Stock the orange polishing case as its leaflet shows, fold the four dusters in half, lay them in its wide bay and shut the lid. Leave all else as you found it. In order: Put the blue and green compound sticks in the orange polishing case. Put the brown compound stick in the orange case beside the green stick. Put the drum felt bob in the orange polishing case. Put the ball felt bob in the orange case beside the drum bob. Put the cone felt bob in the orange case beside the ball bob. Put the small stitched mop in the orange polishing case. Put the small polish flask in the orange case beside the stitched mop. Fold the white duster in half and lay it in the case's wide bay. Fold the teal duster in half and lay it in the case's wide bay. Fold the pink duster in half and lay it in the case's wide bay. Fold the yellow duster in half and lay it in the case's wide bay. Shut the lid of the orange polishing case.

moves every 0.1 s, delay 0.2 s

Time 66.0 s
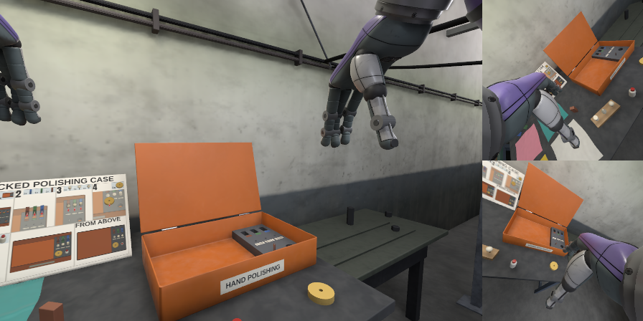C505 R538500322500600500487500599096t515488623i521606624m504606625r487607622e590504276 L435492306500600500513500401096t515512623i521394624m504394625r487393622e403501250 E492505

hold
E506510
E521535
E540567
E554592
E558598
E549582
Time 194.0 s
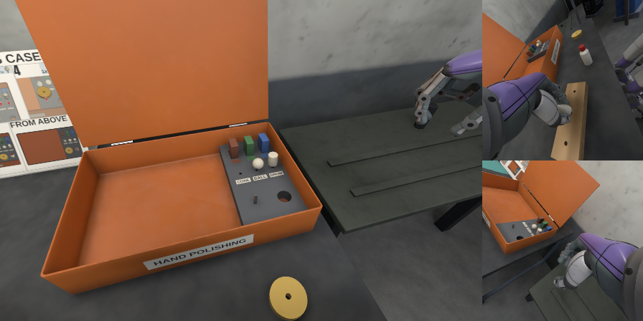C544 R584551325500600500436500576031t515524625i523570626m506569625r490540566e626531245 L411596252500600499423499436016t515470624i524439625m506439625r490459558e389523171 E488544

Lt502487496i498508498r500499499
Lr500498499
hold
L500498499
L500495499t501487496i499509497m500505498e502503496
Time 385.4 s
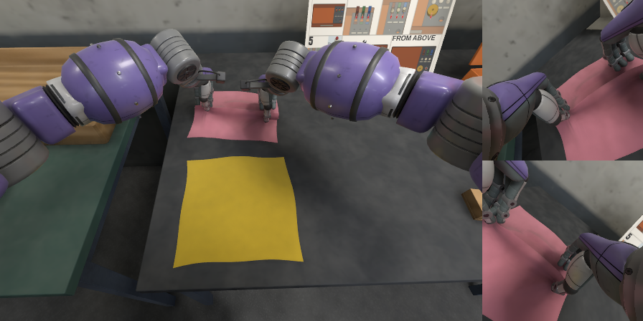C554 R518606372500600501494499600034t515512624i521563625m504559625r488556622e574546295 L478602372500600501489501401000t516465624i522452625m504453623r488453622e423551292 E500554

Rm500494499r500494499
R500504499t500506500m500499499r500499500
Rt501513499i500496499m501498498r500504500
Rt501519498i500492498m501497499
R501505500t502523496i499491497m500495498
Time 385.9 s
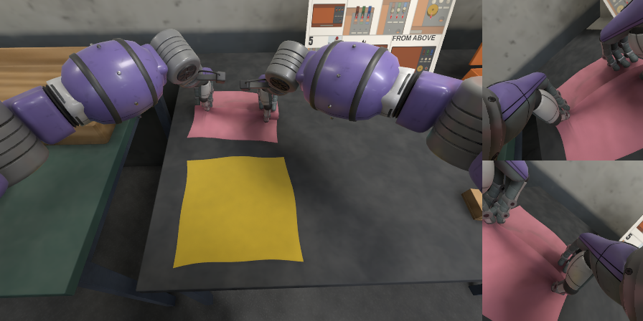C554 R518606372500600501494499600031t514513624i521563625m504555625r487551622e574546295 L478602372500600501489501401000t516465624i522452625m504453623r488453622e423551293 E500554

Rt502522497i499493498r500499500
Rt502517497i500495499m500496499r500497500
R500503501t500496502i501507503m500502502r500498500
R500501501500500500500i501504503m500499502r500495500
R500501500i500501502m500498502
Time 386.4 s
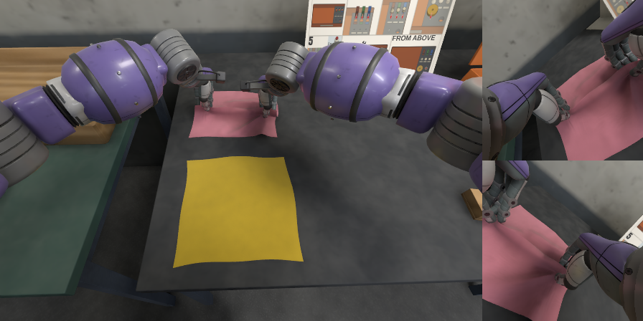C554 R518607372500600501494499600006t516531623i521555623m504549623r487551622e574546295 L478602372500600501489501401000t516465624i522452625m504453623r488453622e423551292 E500554

Ri500497501m500496501
Ri500496500
Ri500495500
Ri500495500
Ri500495499
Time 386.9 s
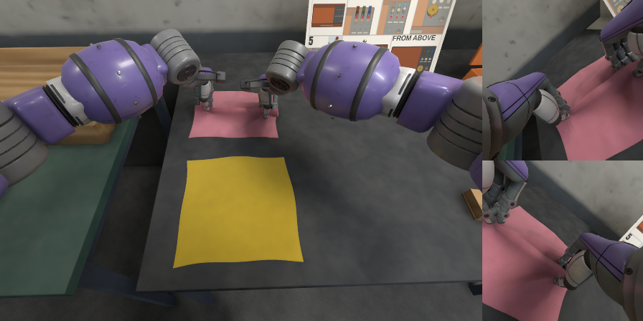C554 R518606372500600502494498600011t515525624i521553626m504548626r487547622e574546295 L478602372500600501489501401000t516465624i522452625m504453623r488453622e423551292 E500554

Rt500506500i500497499m500498499
Rt501513498i499496498m500496498
Rt501519495i499494497m501495497
Rt502521494i499492497m501495497
hold
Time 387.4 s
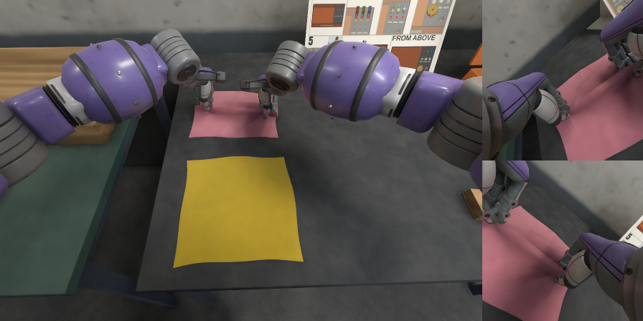C554 R518606371500600501494499600000t515532624i520546624m504545624r487547622e574546295 L478602372500600501489501401000t516465624i522452625m504453623r488453622e423551292 E500554

R500503501
Ri500493497
Rt502517495
Ri499493497
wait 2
R500501501
R500499501i499492497
R500495501 L500499501
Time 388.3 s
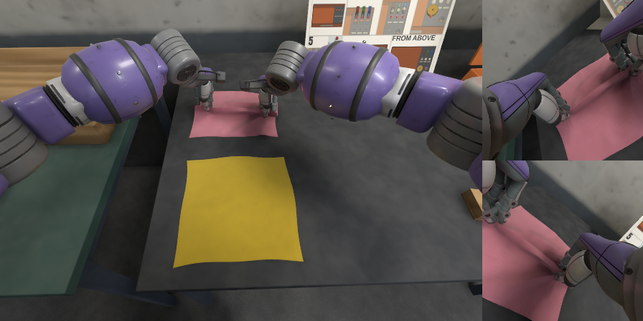C554 R518606371500600501494499600000t515533624i520546624m504545624r487547622e574546295 L478602372500600501489501401000t516465624i522452625m504453623r488453622e423551292 E500554

R500491500t502517494 L500498500
R500489499 L500495499
R500488500 L500493500
R500487500 L500490500
R500487500 L500488500
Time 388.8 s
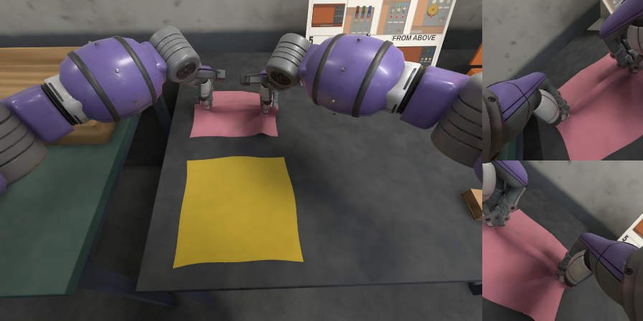C554 R518602371500600501494499600000t515533624i520546624m504545624r487547622e575544295 L478600372500600502489502401000t516465624i522452625m504453623r488453622e423550293 E500554

R500486500 L500486500
R499485500 L500485500
R499491500 L499491500
R500497500 L500497500
hold
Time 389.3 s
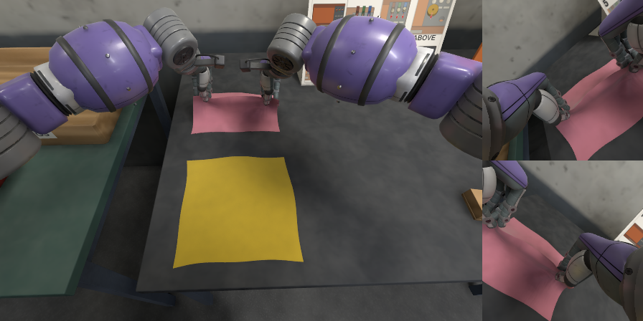C554 R518595371500600501494499600000t515533624i520546624m504545624r487547622e576541296 L478593372500600502489502401000t515465624i522452625m504453623r488453622e422548293 E500554

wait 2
R500495500 L500495500
R500489500 L500488500
R500482500 L500482500
R500478500e501486502 L500478500
R500475499 L499475499
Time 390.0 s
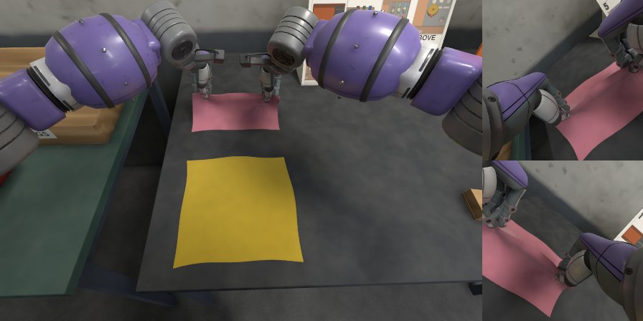C554 R518592371500600501494499600000t515533624i520546624m504545624r487547622e577539296 L479589372500600501489501401000t515465624i522452625m504453623r488453622e422546294 E500554

R500473496 L500472496
R500471492 L500470492
R501469487 L501469487e492484500
R501468480 L501468480
R501469472e515483494 L500468472
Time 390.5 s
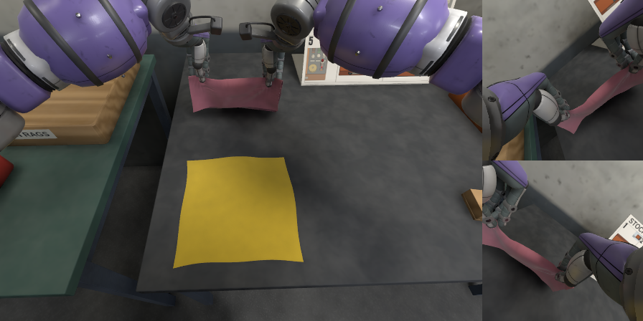C554 R518577369500600501494499600000t515533624i520546624m504545624r487547622e580531296 L479574370500600502489502401000t515465624i522452625m504453623r488453622e420539294 E500554

R500469465e517482492 L501469465
R501472461e516485492 L501472461
R501475459e514486492 L501474459
R501479460 L501479460
R501483466 L501483466
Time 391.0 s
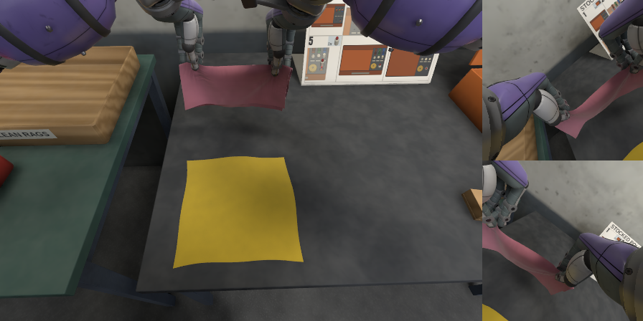C554 R519560351500600502494498600000t515533624i520546624m504545624r487547622e588523291 L479558352500600502489502401000t515465624i522452625m504453623r488453622e412532291 E500554

R501489471 L501488471
R500492478 L501492478
R500495485 L501495485
R500498492 L500497492t501485495
hold
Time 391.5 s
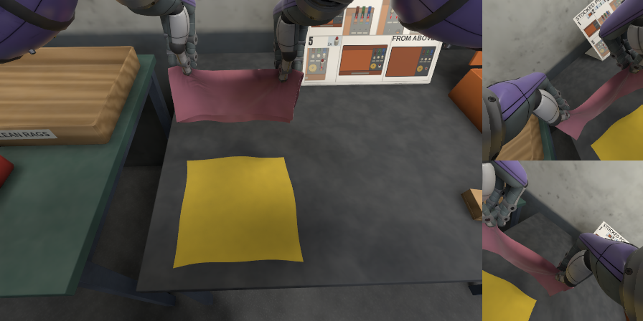C554 R519553335500600502494498600000t515533624i520546624m504545624r487547622e592520289 L479550335500600502489502401000t515465624i522452625m504453623r488453622e409530289 E500554

hold
hold
hold
hold
hold
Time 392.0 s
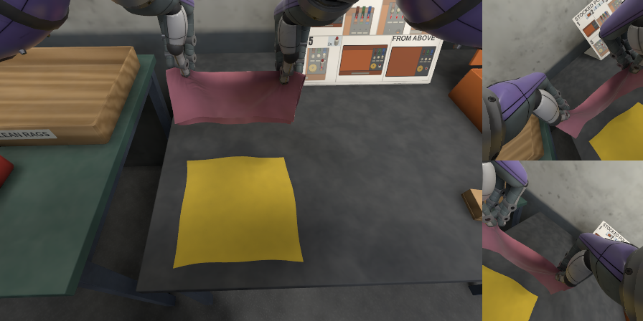C554 R519553334500600501494499600000t515533624i520546624m504545624r487547622e592520289 L479550335500600502489501401000t515465624i522452625m504453623r488453622e409530289 E500554

hold
hold
hold
hold
hold
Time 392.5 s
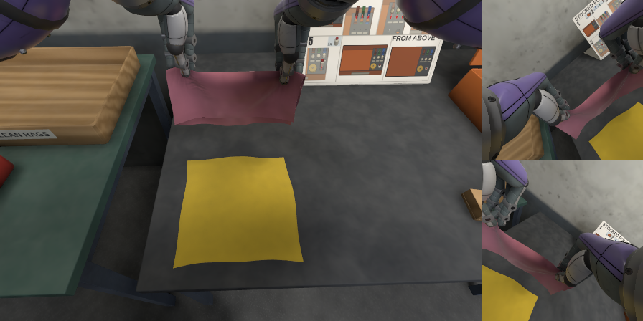C554 R519553334500600501494499600000t515533624i520546624m504545624r487547622e592520289 L479550335500600501489501401000t515465624i522452625m504453623r488453622e409530289 E500554

hold
hold
hold
hold
hold
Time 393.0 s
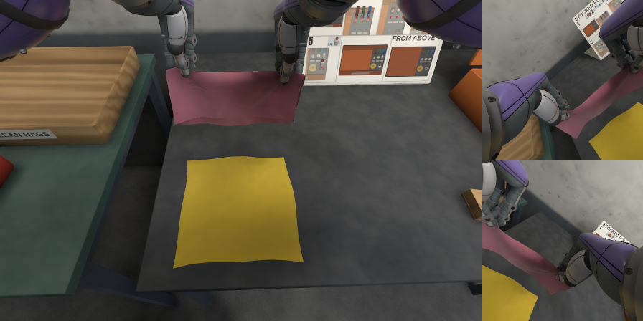C554 R519553334500600501494499600000t515533624i520546624m504545624r487547622e592520289 L479550335500600501489501401000t515465624i522452625m504453623r488453622e409530289 E500554

hold
hold
hold
B500499500
B500497500
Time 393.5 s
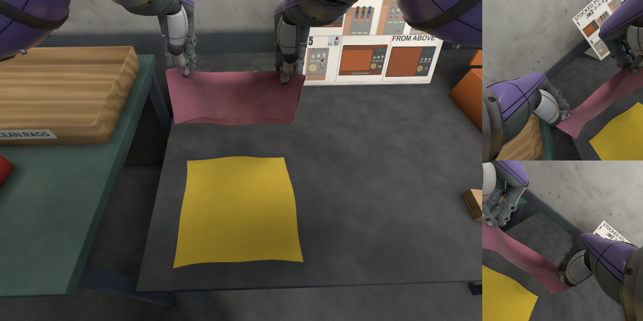C554 R519553334500600501494499600000t515533624i520546624m504545624r487547622e592520289 L479550335500600501489501401000t515465624i522452625m504453623r488453622e409530289 E500554

B500495500
L501500500 B500493500
B499492500
B499490500
B500489501
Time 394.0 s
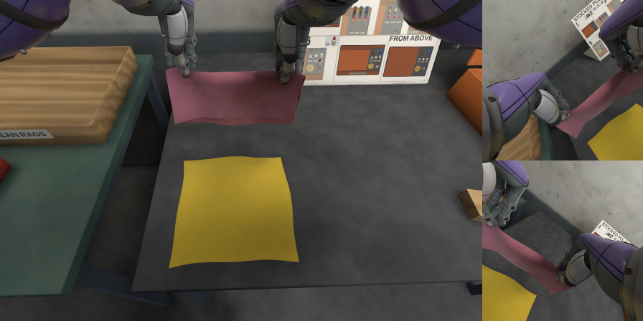C554 R519553334500600501494499600000t515533624i520546624m504545624r487547622e592520288 L479550335500600501489501401000t515465624i522452625m504453623r488453622e409530289 E500554

B500487501
B500485500
B499484500
B499482500
B499481501
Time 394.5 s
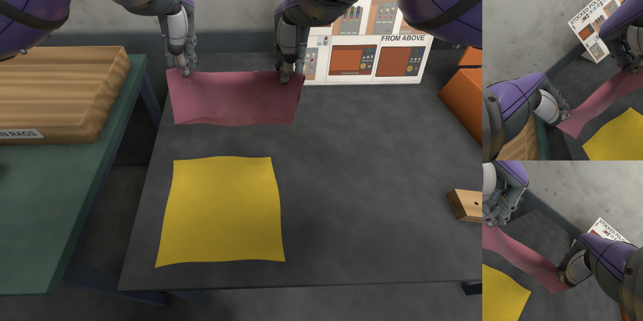C554 R519553334500600501494499600000t515533624i520546624m504545624r487547622e592520288 L479550335500600501489501401000t515465624i522452625m504453623r488453622e409530289 E500554

B500479501
B500478500
B499476500
B499475501
B499474501
